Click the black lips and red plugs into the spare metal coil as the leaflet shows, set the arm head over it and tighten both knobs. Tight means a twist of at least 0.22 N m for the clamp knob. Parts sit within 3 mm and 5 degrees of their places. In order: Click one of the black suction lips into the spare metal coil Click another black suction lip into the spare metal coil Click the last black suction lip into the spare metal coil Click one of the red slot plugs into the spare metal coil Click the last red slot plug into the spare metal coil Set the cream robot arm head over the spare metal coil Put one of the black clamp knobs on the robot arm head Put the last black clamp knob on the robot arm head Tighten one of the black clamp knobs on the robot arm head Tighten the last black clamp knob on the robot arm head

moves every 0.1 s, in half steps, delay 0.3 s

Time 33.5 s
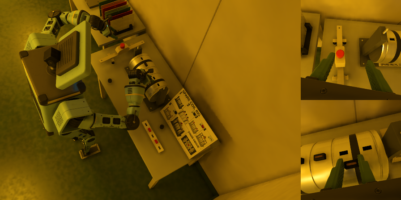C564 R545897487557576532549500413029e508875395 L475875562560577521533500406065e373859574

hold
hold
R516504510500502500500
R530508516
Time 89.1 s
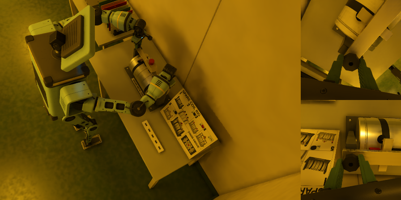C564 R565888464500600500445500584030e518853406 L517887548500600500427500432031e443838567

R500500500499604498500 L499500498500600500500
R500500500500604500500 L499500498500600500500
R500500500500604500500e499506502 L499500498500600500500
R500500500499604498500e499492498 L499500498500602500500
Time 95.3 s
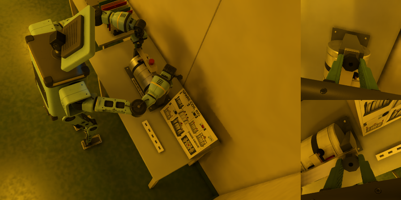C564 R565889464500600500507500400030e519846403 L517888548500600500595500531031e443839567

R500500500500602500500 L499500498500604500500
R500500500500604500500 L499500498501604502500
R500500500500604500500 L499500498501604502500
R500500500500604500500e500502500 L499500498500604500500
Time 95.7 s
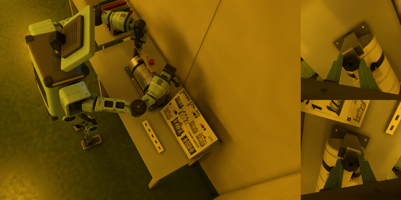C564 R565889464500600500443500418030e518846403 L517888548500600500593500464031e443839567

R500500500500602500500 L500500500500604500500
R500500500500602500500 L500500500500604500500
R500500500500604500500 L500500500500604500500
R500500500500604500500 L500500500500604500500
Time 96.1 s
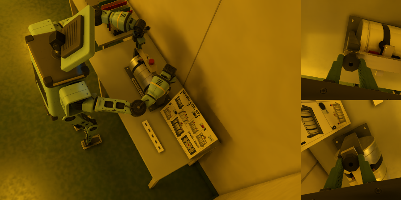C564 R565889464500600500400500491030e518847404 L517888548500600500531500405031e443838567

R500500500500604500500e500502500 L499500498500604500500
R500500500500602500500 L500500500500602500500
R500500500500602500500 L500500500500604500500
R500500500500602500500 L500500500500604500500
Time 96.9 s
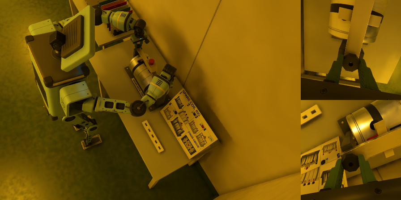C564 R565889464500600500491500600030e518851405 L517888548500600500405500470031e443838567

R500500500500604500500 L500500500500604500500
R500500500500602500500 L500500500500604500500
R500500500500604500500e498504501 L500500500500604500500
R500500500500602500500 L500500500500602500500
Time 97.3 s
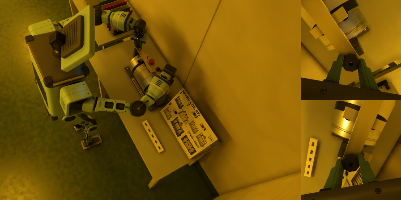C564 R565889464500600500563500578030e518852406 L517888548500600500411500545031e443838566

R500500500500602500500 L500500500500604500500
R500500500499594498500 L500500500500596500500
R500500500500558500500 L500500500500560500500
R500500500500522500500
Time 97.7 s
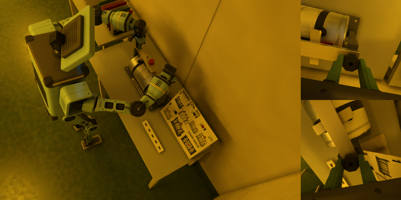C564 R565889464500600500599500510030e517854406 L517888548500600500470500595031e443838566

hold
L500500500500500500500
R500500500500500500514 L500500500500500500515
hold
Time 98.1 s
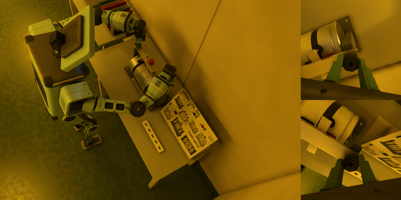C564 R565889464500600500597500475030e517855407 L517888548500600500506500600031e443837566

hold
hold
R500500500500492500500 L500500500500492500500
R500500500500456500500 L500500500500456500500
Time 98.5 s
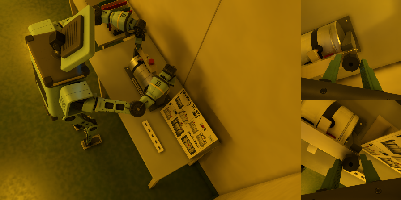C564 R565889464500600500597500474044e517855407 L517888548500600500506500600046e443838566

R500500500500418500500 L500500500500418500500
R500500500500400500500e502486491 L499500498500400500500
R500500500500398500500 L499500498500398500500
R500498500500398500500 L500500500500398500500
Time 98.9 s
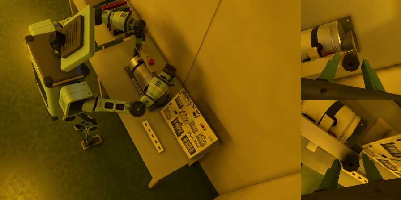C564 R565889464500600500600500497044e517854407 L517888548500600500483500598046e443838566

R500500500500396500500 L501500502500396500500
R500500500500398500500 L500500500500398500500
R500500500500396500500 L500500500500396500500
R500500500500396500500e503486495 L500500500500396500500
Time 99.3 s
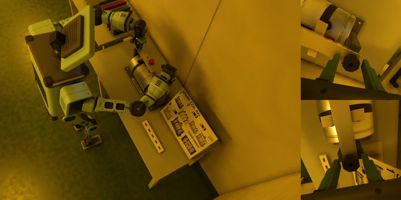C564 R565889464500600500579500561044e518852406 L517888548500600500424500565046e443838566

R500500500500396500500 L500500500500396500500
R502498499500396500500 L500500500502398499500
R500498500500396500500 L500500500502396499500
R500500500500398500500 L500498500500396500500
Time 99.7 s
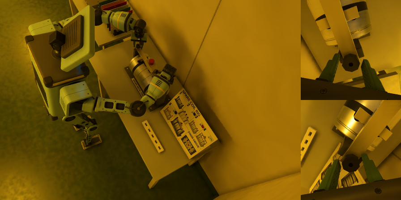C564 R565889464500600500513500599044e518851405 L518888548500600500400500493046e443838566

R500502500500398500500 L500500500500398500500
R500500500500396500500e501488498 L500500500500396500500
R500500500500396500500 L500500500499396498500
R500498500500398500500 L500500500499398498500
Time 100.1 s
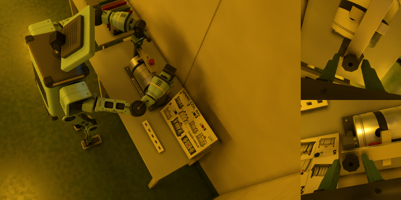C564 R565889464500600500432500573044e518849404 L517888548500600500442500419046e443838566

R500500500500396500500 L498502501500396500500
R500500500499396498500 L500498500501396502500
R500500500499396498500 L500498500500396500500
R500500500500398500500e501488498 L500500500500398500500
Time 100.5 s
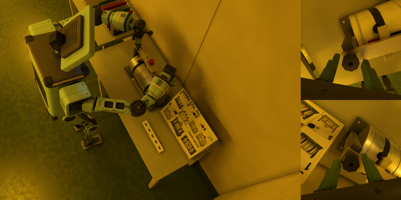C564 R565889464500600500401500514044e518848404 L517888548500600500506500400046e443839567

R500500500500396500500 L500502500500396500500
R500500500500396500500 L500500500500396500500
R500500500500398500500 L500500500500398500500
R500500500500396500500 L500500500500396500500
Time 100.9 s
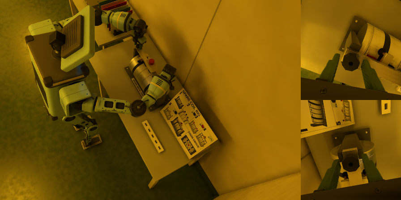C564 R565889464500600500427500432044e518846403 L517888548500600500581500442046e443839566

R500500500500398500500 L500500500500398500500
R500500500499398498500e501490498 L500500500500398500500
R500500500499404498500 L500500500500404500500
R499500498500440500500 L500500500500440500500
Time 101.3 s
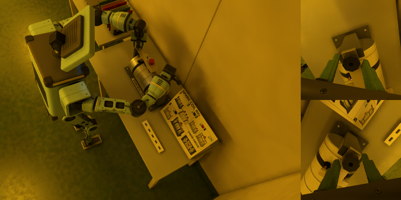C564 R565889464500600500497500400044e518846403 L517888548500600500599500517046e443839567

R500500500
hold
hold
hold
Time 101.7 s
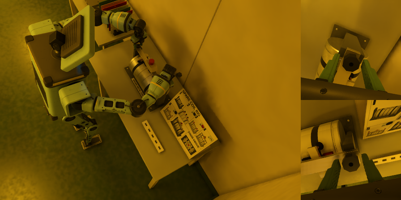C564 R565889464500600500550500414044e518844403 L517888548500600500575500567046e443840566

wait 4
R500500500500500500460 L500500500500500500460
R500500500500500500460 L500500500500500500460
R500500500500500500460 L500500500500500500460
R500500500500500500469 L498500499500500500469
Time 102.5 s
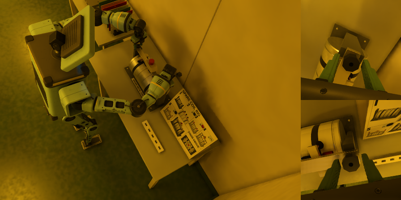C564 R565889464500600500550500413044e519844403 L517888548500600500575500566046e443840566

hold
hold
R500500500500522500500 L498500499501522502500
R500500500500564500500 L498500499501564502500
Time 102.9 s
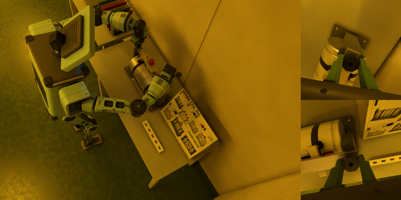C564 R565889464500600500550500413030e519844403 L517888548500600500575500566031e443840567

R500500500500594500500 L498500499500594500500
R500500500500602500500 L498500499500604500500
R500500500500602500500e500500500 L498500499501604502500
R500500500500604500500 L498500499501604502500
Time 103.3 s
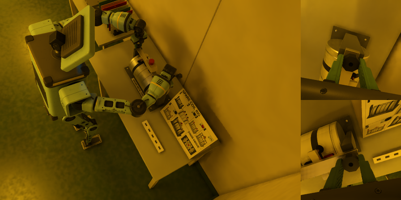C564 R565889464500600500529500404030e518845403 L517888548500600500587500548031e443839566

R500500500500604500500 L498500499500604500500
R500500500500604500500 L498500499500606500500
R500500500500602500500 L498500499501606502500
R500500500500604500500e500502500 L498500499500606500500
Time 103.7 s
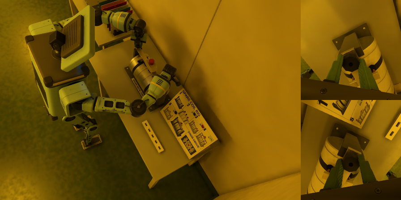C564 R565889464500600500445500416030e518846403 L517888548500600500593500464031e443839567

R500500500502604499500 L498500499500604500500
R500500500500604500500 L498500499501604502500
R500500500500604500500 L498500499500606500500
R500500500502602499500 L498500499500604500500
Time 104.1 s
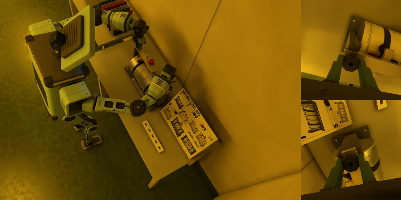C564 R565889464500600500402500479030e518847404 L518888548500600500541500409031e443839567

R500500500500604500500e498502501 L498500499501606502500
R500500500500602500500 L498500499500604500500
R500500500502604499500 L498500499500606500500
R500500500500604500500 L498500499500606500500
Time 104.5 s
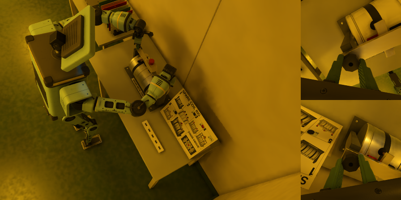C564 R565889464500600500416500555030e518849404 L518888548500600500464500407031e443838567

R500500500500602500500 L498500499500604500500
R500500500500604500500e498504501 L498500499500604500500
R500500500500604500500 L498500499500606500500
R500500500499602498500 L498500499500606500500
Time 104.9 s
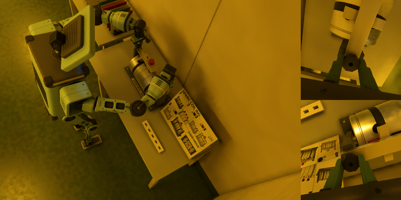C564 R565889464499600500479500598030e518851405 L517888548500600500409500459031e443838567

R500500500499604498500 L498500499500604500500
R500500500500604500500 L498500499500604500500
R500500500500602500500e500504500 L498500499500604500500
R500500500500604500500 L498500499500606500500
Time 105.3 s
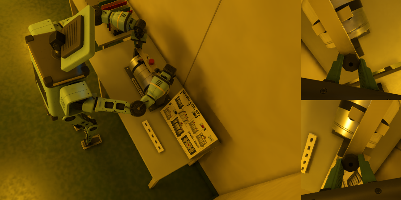C564 R565889464500600500555500584030e518852405 L517888548500600500407500536031e443838567

R500500500500604500500 L498500499500606500500
R500500500500604500500 L498500499500606500500
R500500500500580500500 L498500499500580500500
R500500500500538500500 L498500499500540500500
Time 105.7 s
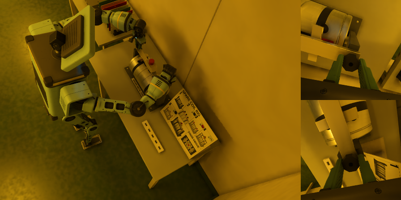C564 R565889464500600500598500520030e518854406 L517888548500600500459500591031e443838567

hold
hold
R500500500500500500515 L498500499500500500515
hold
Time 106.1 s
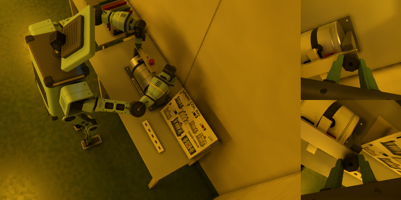C564 R565889464500600500597500475030e517855407 L517888548500600500505500600031e443838567

hold
hold
R500500500500494500500 L501500502500494500500
R500500500500456500500 L502500501500458500500
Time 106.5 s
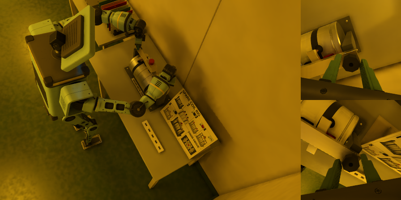C564 R565889464500600500597500475045e517855407 L517888548500600500505500600045e443838567

R500500500500416500500e500486494 L500500500500418500500
R500500500500400500500 L499500498500398500500
R500498500500398500500 L500500500500396500500
R500502500500398500500 L500502500500398500500
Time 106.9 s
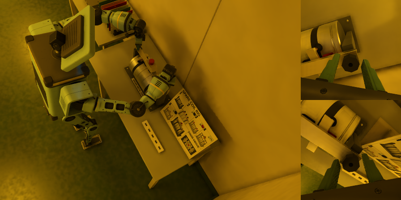C564 R565889464500600500600500497045e518854406 L517888548500600500483500599046e443838567

R500500500500396500500 L500500500500398500500
R500498500500396500500 L500498500500396500500
R500500500500398500500e502486493 L500500500500396500500
R500500500500396500500 L500500500500396500500
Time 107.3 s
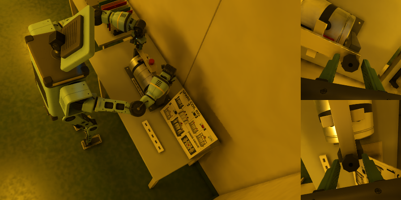C564 R565889464500600500573500568045e518852406 L517888548500600500418500557046e443838566

R500500500500398500500 L500500500500398500500
R500500500500396500500 L500500500502396499500
R500498500500398500500 L500500500502398499500
R500498500500398500500 L500500500500398500500
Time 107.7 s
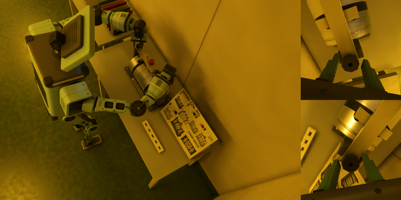C564 R565889464500600500513500599045e518850405 L517888548500600500400500492046e443838566

R500500500500396500500e501488496 L500500500500396500500
R500502500500396500500 L500500500500396500500
R500500500500398500500 L500500500499398498500
R500500500500396500500 L500500500500396500500
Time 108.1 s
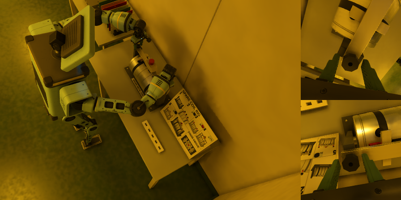C564 R565889464500600500431500573045e518849404 L517888548500600500443500418046e443839566

R500498500500398500500 L500500500500398500500
R500500500499396498500 L500500500500396500500
R500500500499396498500e501490496 L500500500500396500500
R500500500500398500500 L500500500500398500500
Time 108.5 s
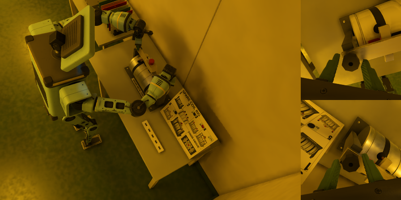C564 R565889464500600500400500503045e518848404 L517888548500600500517500401046e443839567

R501500498500398500500 L500500500500398500500
R501502498500396500500 L500500500500396500500
R500500500500398500500 L500500500500398500500
R501498502500398500500e500490500 L500500500500396500500
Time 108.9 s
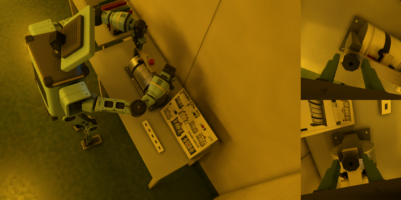C564 R565889464500600500427500431045e518846403 L517888548500600500582500443046e443839567

R501498502500398500500 L500500500501396502500
R500500500500398500500 L500498500500398500500
R499502498500404500500 L500500500500406500500
R500500500500438500500 L500500500500440500500
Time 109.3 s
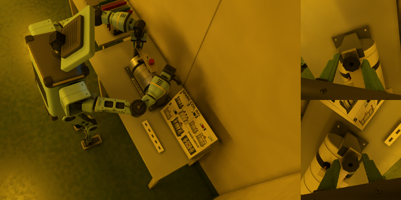C564 R565889464500600500497500400045e518845403 L517888548500600500598500518046e443839566

L500500500500478500500
hold
hold
R500500500500500500460 L500500500500502500460
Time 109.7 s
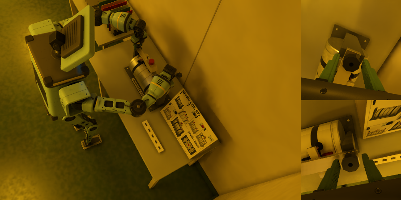C564 R565889464500600500551500414045e518845403 L517888548500600500574500567046e443840566

R500500500500500500460 L500500500500500500460
R500500500500500500460 L500500500500500500460
R499500498499500498469 L499500498500500500469
R499500498499508498500 L499500498500508500500
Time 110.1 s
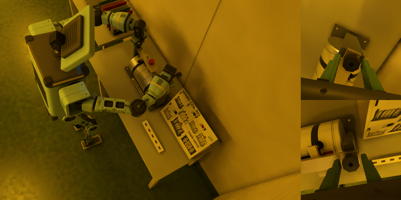C564 R565889464500600500551500414031e518845403 L517888548500600500574500567031e443840566

R499500498500544500500 L498500499500544500500
R500500500500582500500e500498500 L498500499500582500500
R500500500500600500500 L498500499501600502500
R500500500500604500500 L499500498501606502500
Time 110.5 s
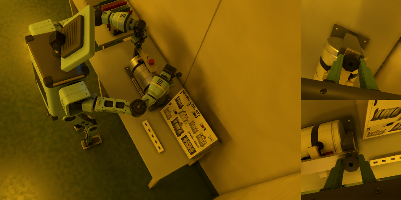C564 R565889464500600500538500408030e518845403 L517888548500600500583500556031e443840567

R500500500500604500500 L499500498501606502500
R500500500500604500500 L498500499500604500500
R500500500500604500500e500500500 L498500499500604500500
R500500500500604500500 L498500499501606502500
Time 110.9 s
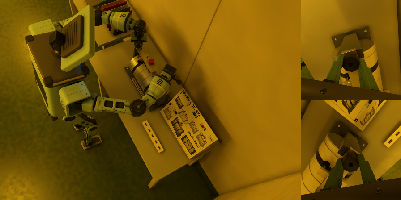C564 R565889464500600500463500407030e518846403 L517888548500600500599500483031e443839566

R500500500500604500500 L498500499501606502500
R500500500500604500500 L498500499500604500500
R500500500500602500500 L498500499500604500500
R500500500502602499500e500502500 L498500499500604500500
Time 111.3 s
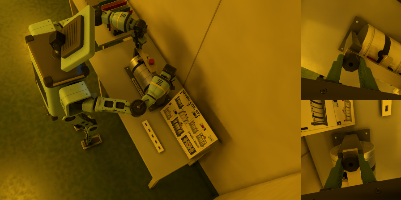C564 R565889464500600500408500461030e518847403 L518888548500600500557500418031e443839567

R500500500502602499500 L498500499500602500500
R500500500502604499500 L498500499500604500500
R500500500502604499500 L498500499500604500500
R500500500502604499500 L498500499500604500500
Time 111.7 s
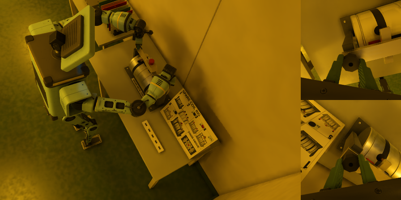C564 R565889464500600500407500537030e518848404 L518888548500600500483500401031e443839566

R500500500500604500500e500504500 L498500499500606500500
R500500500500604500500 L498500501500606500500
R502500499499604498500 L498500501500606500500
R502500499499602498500 L498500501500602500500
